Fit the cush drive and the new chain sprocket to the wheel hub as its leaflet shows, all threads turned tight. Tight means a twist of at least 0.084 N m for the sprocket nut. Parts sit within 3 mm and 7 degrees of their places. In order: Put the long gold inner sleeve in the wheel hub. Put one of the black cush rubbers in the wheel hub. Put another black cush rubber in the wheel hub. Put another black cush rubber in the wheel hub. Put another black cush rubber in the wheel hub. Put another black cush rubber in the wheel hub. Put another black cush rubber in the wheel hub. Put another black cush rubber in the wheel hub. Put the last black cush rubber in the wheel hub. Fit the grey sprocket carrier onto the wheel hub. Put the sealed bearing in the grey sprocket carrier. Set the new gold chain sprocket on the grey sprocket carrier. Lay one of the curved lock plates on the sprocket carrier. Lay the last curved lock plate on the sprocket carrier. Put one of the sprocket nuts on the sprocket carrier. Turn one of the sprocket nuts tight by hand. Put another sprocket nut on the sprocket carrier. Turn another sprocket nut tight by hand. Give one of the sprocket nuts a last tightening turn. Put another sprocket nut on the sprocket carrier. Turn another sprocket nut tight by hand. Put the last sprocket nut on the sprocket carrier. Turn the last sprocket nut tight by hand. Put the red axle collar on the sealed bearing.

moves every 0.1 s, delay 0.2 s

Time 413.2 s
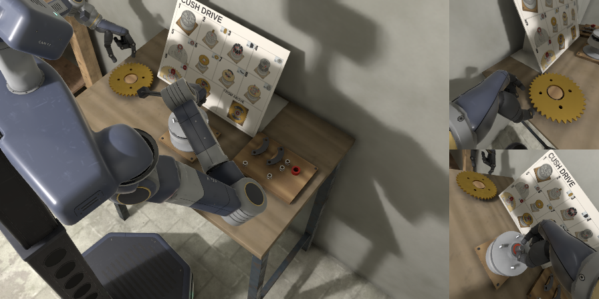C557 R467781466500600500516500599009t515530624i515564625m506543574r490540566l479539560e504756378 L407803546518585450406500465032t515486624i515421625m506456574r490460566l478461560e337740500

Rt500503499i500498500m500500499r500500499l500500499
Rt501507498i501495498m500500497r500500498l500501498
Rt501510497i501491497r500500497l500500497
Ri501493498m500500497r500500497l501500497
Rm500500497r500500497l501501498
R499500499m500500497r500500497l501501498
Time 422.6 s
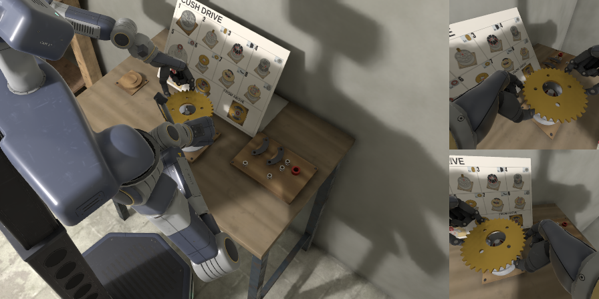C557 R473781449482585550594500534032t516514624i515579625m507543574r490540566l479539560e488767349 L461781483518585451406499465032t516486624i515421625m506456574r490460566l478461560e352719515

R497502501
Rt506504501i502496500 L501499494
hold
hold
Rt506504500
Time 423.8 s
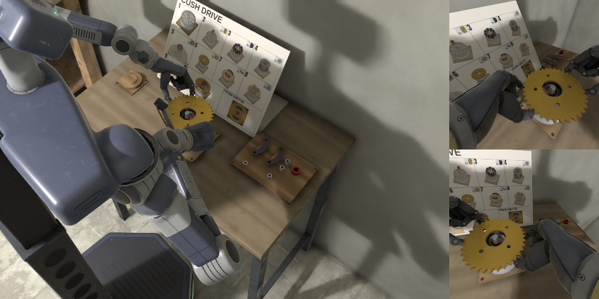C557 R473786449483585550594499534032t516514625i515579625m507543574r490540566l479539560e489766347 L461785483519585451406500465033t515486624i515421626m506456574r490460566l478461560e352723514

R497501501 L500501494501501498500
R497502501 L501501494i501504499
R497502501501500499500 L501501494
R497501501 L501501494499500500500
R497500501 L500501494t504497500
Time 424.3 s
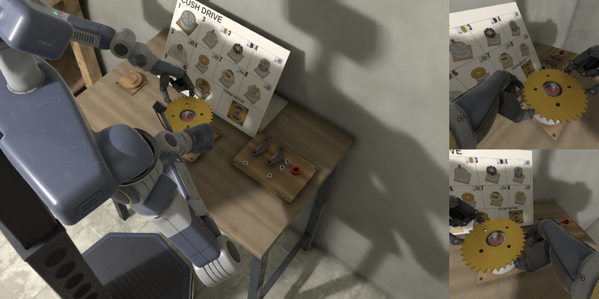C557 R473788449484585550594497534032t516515624i515580626m507543574r490540566l479539560e489765346 L461787483521585452406504465032t516486624i515421625m506456574r490460566l478461560e351725513

R497500501501499501500i502496499 L500501494i502503500
R497502501t505503500 L501502494e504499502
R497503501 L501503494e504502501
R498503501 L501503495e503504500
R498503501t504503500 L501504495e503504500
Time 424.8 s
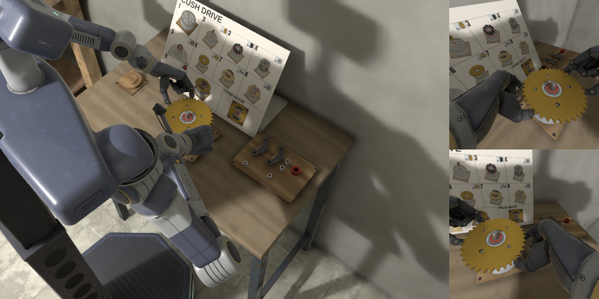C557 R473790449484585551594497534032t515515624i515579625m507543574r490540566l479539560e490765345 L461789483521585452407503464032t515486624i515421625m506456574r490460566l478461560e351725513

R497504501i501496500 L501504494
R497504501 L500504495
hold
L501499495
hold
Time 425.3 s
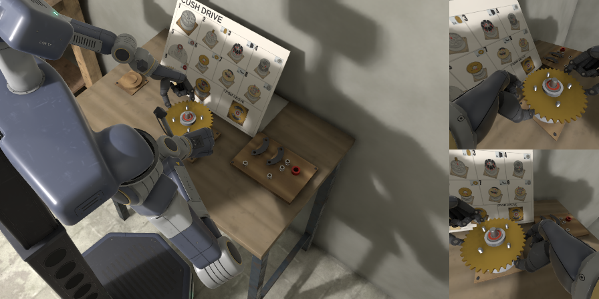C557 R473792449484585551594497534031t515515624i515579625m507543574r490540566l479539560e490764345 L461792483521585452407503464032t515485624i515421625m506456574r490460566l478461560e352727513

Li502503501
Ri502497500
hold
R497498500t505500501i502500501 Lt505500500i502501500
R499498496 L499498499
R501498492i501500500 L497498504t504500500i501500500
R503497487t503500500 L495497510t503500500
R505495484i499501500 L494494514i500499500
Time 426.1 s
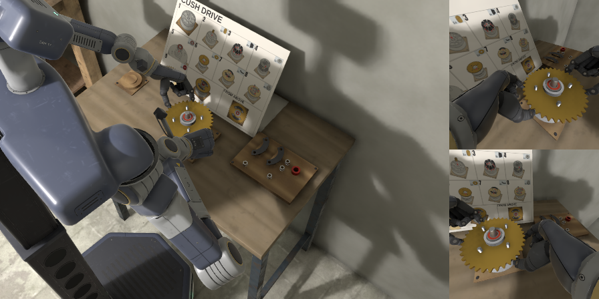C557 R473792448484585551594497534033t517514625i516580626m507543574r490540566l479539560e490764344 L460792484521585452407503465033t517486625i516421626m506456574r490460566l478461560e351727513

R505492484t497499499i499502500 L494492514t498501500i499498500
R505489487t496498500i499502500 L495488511t496501500e495495499
R509486489499498500500 L497481506e496487502
R517484488499496500500t498499500 L501473500t498501500e500480505
R529485482498493499500 L511467494502501501500
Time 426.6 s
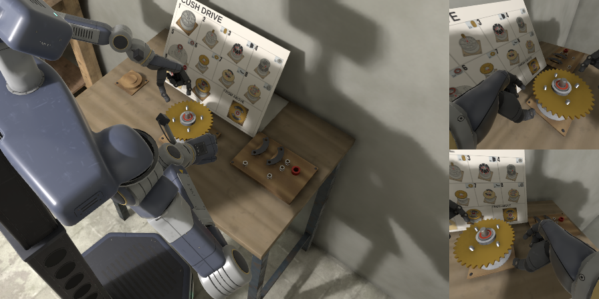C557 R476788441484584551594497535034t516513625i515581626m507543574r490540566l479539560e493757336 L458787490521585452406503465034t516487625i516419626m506456574r490460566l478461560e348725512

R539487475497489499500 L522466488505501502500
R543488473497487500500 L534481482507502502500
R543489473498486500500e504416469 L541499478508502502500
R541490475498485499500e500419480 L542509479508502502500
R537490478498484499500e503418498 L540511480508502502500
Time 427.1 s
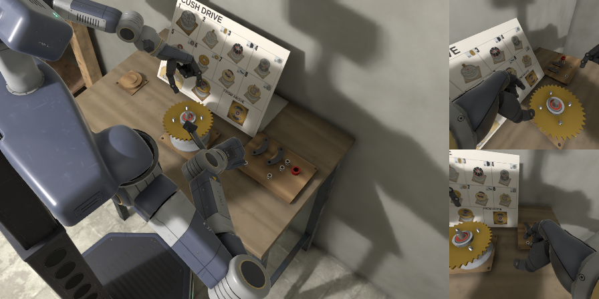C557 R494781430476587543586498552035t515512625i515581626m507543574r490540566l479539560e500729320 L469775485518589458405503467035t515487625i516419626m506456574r490460566l478461560e359711517

R531490482499485499500e509413520 L539512480508502502500
R520491490500491499500e507440522 L540512480508502502500
R507495496e502477511 L532510483506501502500
Re501496503 L515504491
L502500498
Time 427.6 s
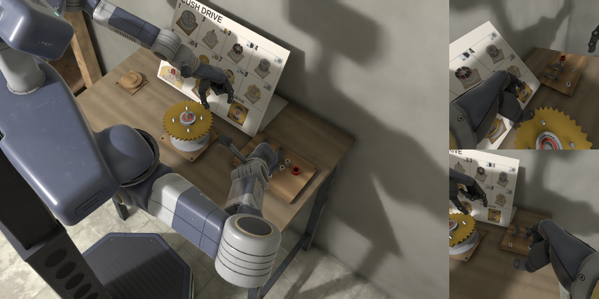C557 R510777420468589534572499570035t515512625i515581626m507543574r490540566l479539560e502687321 L492782474512595470404503472035t515487625i516419626m506456574r490460566l478461560e390713518

R497499500 L497499500501500499500
hold
hold
hold
L499500500
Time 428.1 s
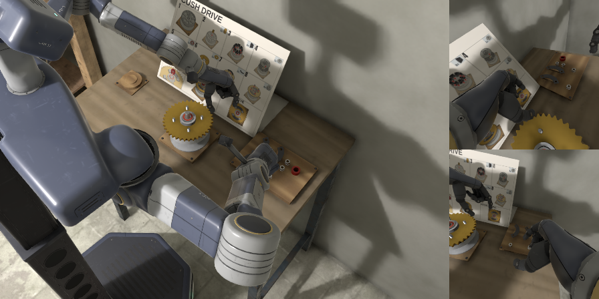C557 R510777420468588534572499570035t515512625i515581626m507543574r490540566l479539560e502686321 L494782473512595472404504472035t515487625i516419626m506456574r490460566l478461560e395715516

R498500501 L498500501
hold
L498500500
R498499500
hold
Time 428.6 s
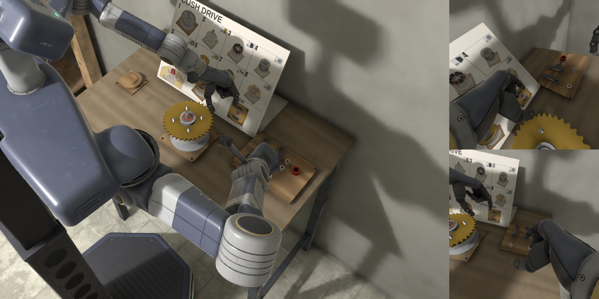C557 R510777420468588534572499570035t515512625i515581626m507543574r490540566l479539560e503687321 L494782473512595472404504472035t515487625i516419626m506456574r490460566l478461560e395715516

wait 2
Re499508496
Re497513492
Re496517490
Re496516490
R501495498500498500500e500494502 L504498498501501500500
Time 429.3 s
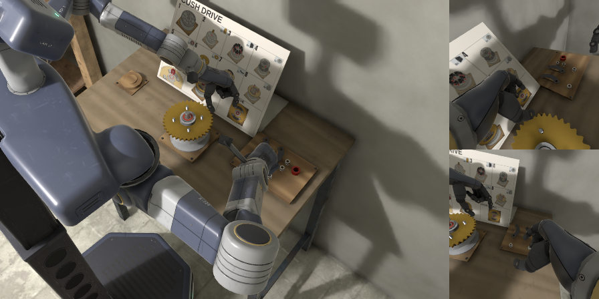C557 R510777420468588534572499570035t515512625i515581626m507543574r490540566l479539560e502690319 L494782473512595472404504472035t515487625i516419626m506456574r490460566l478461560e395715516

R506490497499497499500e494506493 L510496495502501501500
R513490494499494499500e485534479 L518499490504501501500
R516493490499489500500e486540481 L527508484506501501500
R519495488499485499500e493533490 L534514481507502502500
R522496488499484499500e498531498 L538517480507502502500
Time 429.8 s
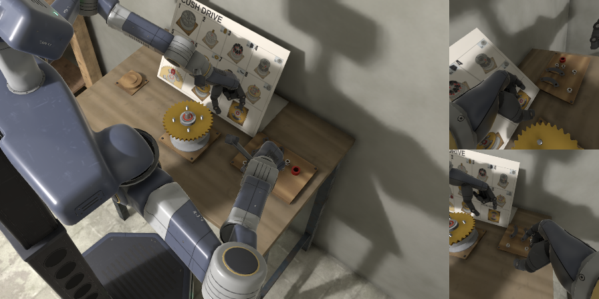C557 R514774418466589531567499574035t515512625i515581626m507543574r490540566l479539560e497699313 L500782470510597476404504474035t515487625i516419626m506456574r490460566l478461560e401714514

R523495488499484499500 L539518480508502502500
R522495487499483498500 L539518480509502501500
R519497488499485498500 L539518480508502501500
R514500491499489499500 L539518480508502501500e539509455
R509503494499492499500 L535517481508502501500e533509454
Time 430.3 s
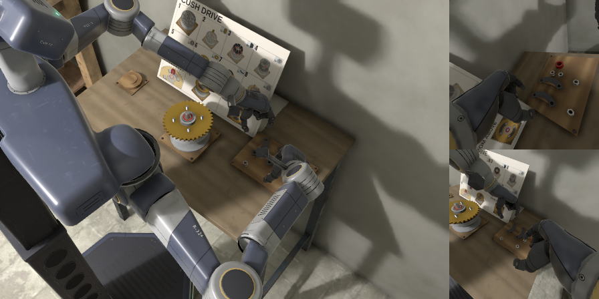C557 R526772411461590518542500591035t515512625i515581626m507543574r490540566l479539560e496714311 L521792459505599490402503478035t515487625i516419626m506456574r490460566l478461560e425718499

R503504498 L527514485506502500500e525510460
R499503500500499500500 L517512491504501500500
L506508497
L500504500
hold
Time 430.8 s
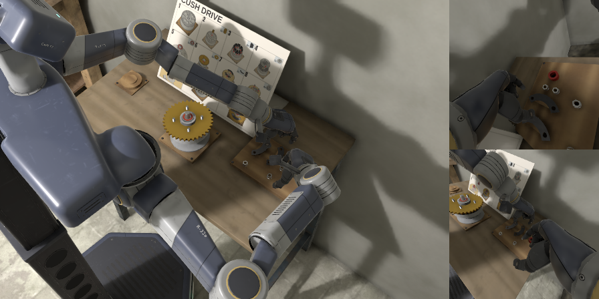C557 R530774409460590514533500595035t515512625i515581626m507543574r490540566l479539560e499717314 L536801452502600500402502482035t515487625i516419626m506456574r490460566l478461560e440723478

R499500500
hold
hold
hold
hold
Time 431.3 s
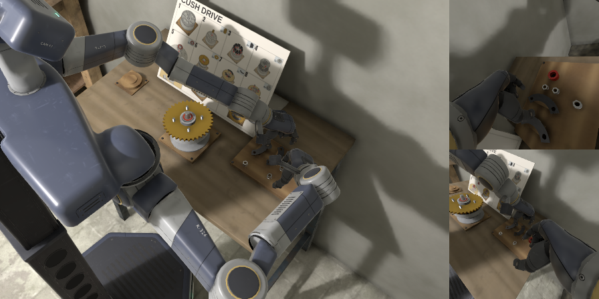C557 R530774409460590514533500594035t515512625i515581626m507543574r490540566l479539560e499718314 L537802452503600501402503481035t515487625i516419626m506456574r490460566l478461560e440724476

hold
hold
R498498500 L497499500
hold
R498499500
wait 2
Lt499493500i499506500
L499500500t499488500i499512500
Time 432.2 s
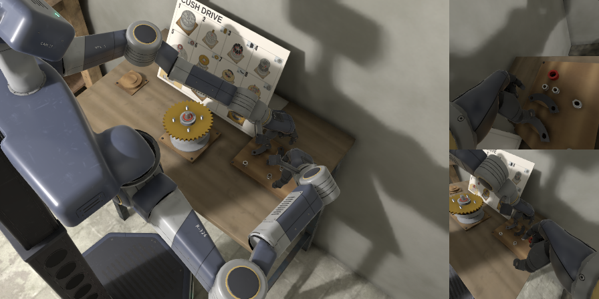C557 R530774409460590514533500594035t515512625i515581626m507543574r490540566l479539560e498717314 L536802452503600501402503481035t515487625i516419626m506456574r490460566l478461560e440724477

L499500500500500499500t500488500i500512500
L499500499t500498499i500504499
Lt501494499i501508498m500500498r500500499l501500499
L499500499t500501500i500503500m500501500r499500500l501500500
Lt500496499i500506499m500500499r500500499l500500499
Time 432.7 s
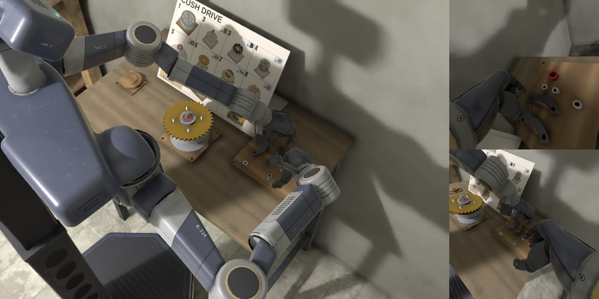C557 R530774409460590514533500594035t515512625i515581626m507543574r490540566l479539560e498717314 L537802452504600500402504481019t515477624i515430625m506456574r490460566l478461560e440724477

L499501499t501493499i501508499m500500497r500500497l500500498
L498504500t500500501i499500500m500500501r500500501l500500501
L498507500t500498500i500502500m500500501r500500501l501500500
L498509500t500502501i499495501m500500502r500500502l500500501
L498508500
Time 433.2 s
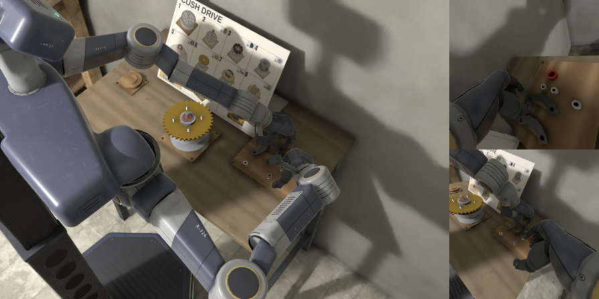C557 R530774409460590514533500594035t515512625i515581626m507543574r490540566l479539560e498717314 L537804452504600500402504481011t515472624i516437625m506457573r490460565l479461559e441725476

L498504500m500500501
hold
hold
L499500500
Lt500495500i500504500
Lt500494500i500505500
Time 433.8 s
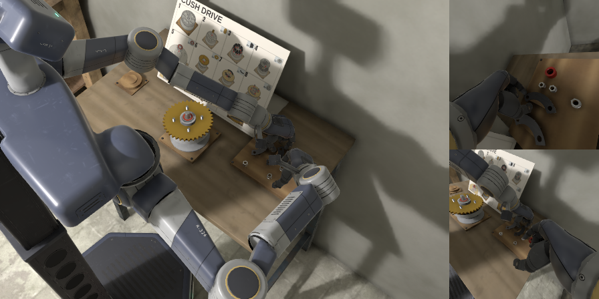C557 R530774409460590514533500594035t515512625i515581626m507543574r490540566l479539560e498717314 L537807452504600500402504481013t515473624i515434625m506457574r490460566l478461559e440727475

Li500505500
Lt500494500i501505500
Lt500494500i501506500
Lt500494498i500505498
Lt501485495i502514495m500500498r500499498l500500498
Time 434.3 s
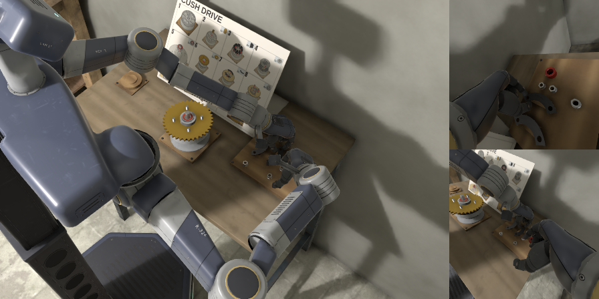C557 R530774409460590514533500594035t515512625i515581626m507543574r490540566l479539560e499717314 L537807451503600500402503481007t515469625i516439626m506457574r490460566l478461559e441727474

Lt503476490i504522490m500500497r500500497l501500497
Lt503473489i504524489m500500497r500500497
Li504525489m500500497r500500497l501499497
Lt503475490m500500497r500500497
L498497500t505476491m500500497r500500497l501499498
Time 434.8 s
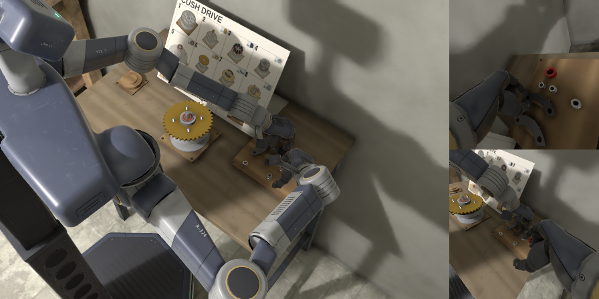C557 R530774409460590514533500594035t515512625i515581626m507543574r490540566l479539560e499718314 L537807452503600500402503481003t514466624i520440626m506457571r490460563l479461557e441727474

L498494500t507476491m500500497r500500497l500500498
L498489500
L498485500t507475490m500500497r500499497l500500498
L496478500500501500500
L492474500500504500500t506475490m500500497l500499498e496483515
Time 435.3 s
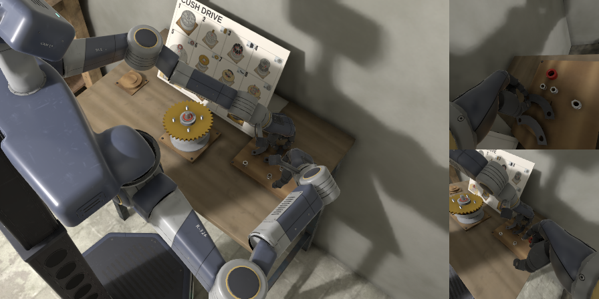C557 R530774409460590514533500594035t515512625i515581626m507543574r490540566l479539560e498717314 L537804451504600501402504482003t514467624i518440625m506457567r490460559l479460553e440726475

L483477501501510500500t506475490m500499498r499499499
L475483502501515500500
L471487502500518501500
L471488501500519501500m500499499r500499499l500499500
L471488500501518501500
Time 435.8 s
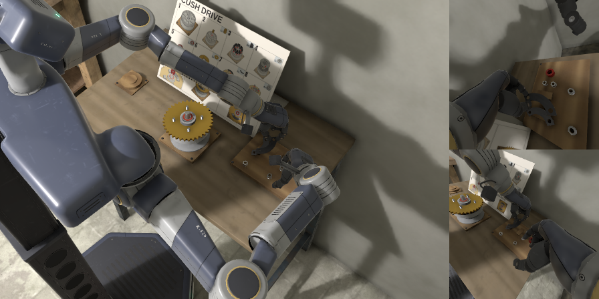C557 R530774409460590514533500594035t515512625i515581626m507543574r490540566l479539560e498718314 L529793452504600501400504498004t516467624i518440625m506456564r490458557l478459551e436719486

L471488500501518501500e481493521
L471488501500519501500e480494520
L472488502500519500500e480498518
L472488501501518500500e480499516
L471489501501518500500e479502515
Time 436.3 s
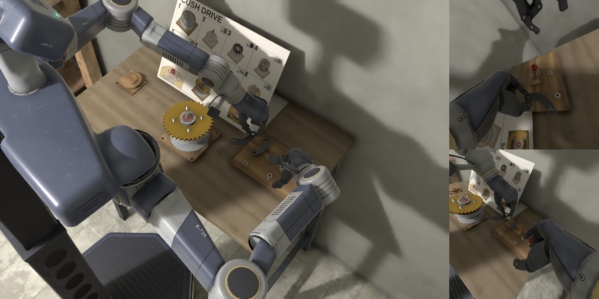C557 R530774409460590514533500594035t515512625i515581626m507543574r490540566l479539560e498718314 L514787453504600502406503533005t516467624i518440625m506455563r490458556l478458551e424715500

L471489501500518501500t505474490e479502514
L471489501500518501500
L471488501501518500500
L471488501501518500500
L472488501501519500500
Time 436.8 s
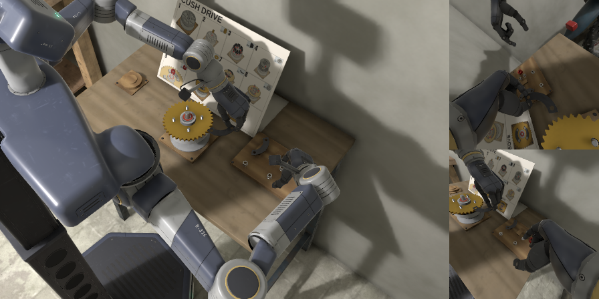C557 R530774409460590514533500594035t515512625i515581626m507543574r490540566l479539560e498718314 L499781454505600503422502563005t518467624i518440625m506455563r490458556l478458551e413715509

L472489501500519500500
L471489501500518500500e485501506
L471489502501518500500
L471489502501518500500
L472489501501518500500
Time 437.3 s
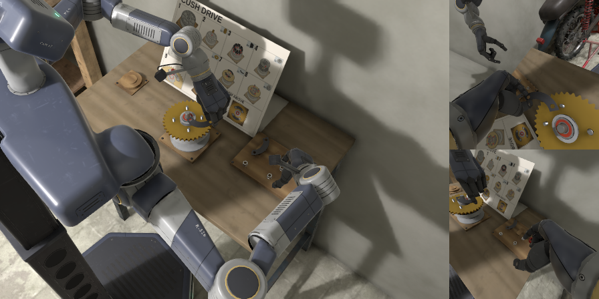C557 R530774409460590514533500594035t515512625i515581626m507543574r490540566l479539560e498718314 L484775455507600503448501586004t519467624i518440625m506455563r490458556l478458551e402717513

L472492501501518500500
L473498502500517500500
L481513502500512500500e492508501
L490525500500506501500e497511499
L496521500
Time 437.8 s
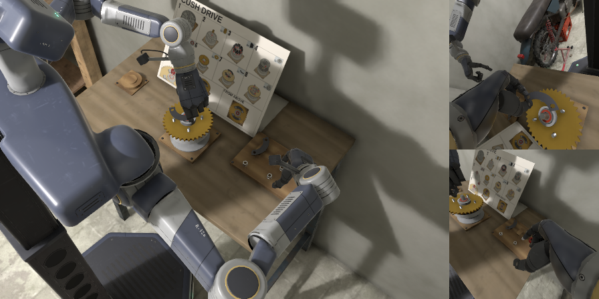C557 R530774409460590514533500594035t515512625i515581626m507543574r490540566l479539560e498718314 L470772456509600501478501598004t519467624i518440625m506455563r490458556l478458551e395719516

L498511500t502475490
L499504500
hold
hold
L498499500
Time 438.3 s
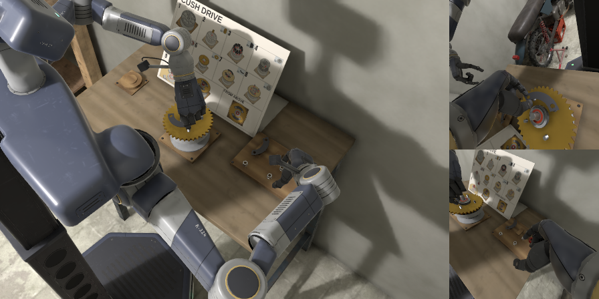C557 R530774409460590514533500594035t515512625i515581626m507543574r490540566l479539560e498718314 L469780456508600501481500598005t519467624i518440625m506455563r490458556l478458551e394723515

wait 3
L499500500501503499500
L500501500501505498500t501475490
L501502500500505498500
L500503500500505498500
L499504500
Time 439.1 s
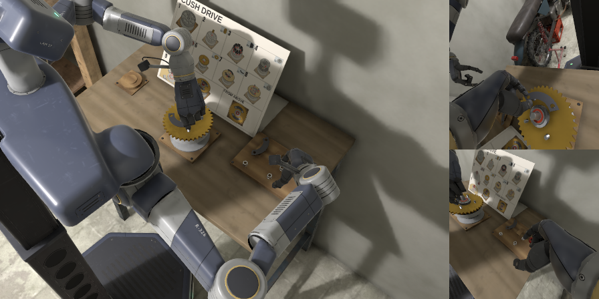C557 R530774409460590514533500594035t515512625i515581626m507543574r490540566l479539560e498718314 L469780456509600502485499599005t518467624i518440625m506455563r490458556l478458551e395723515

L499505501
L499505500
L498504500
L498504500
L499503500
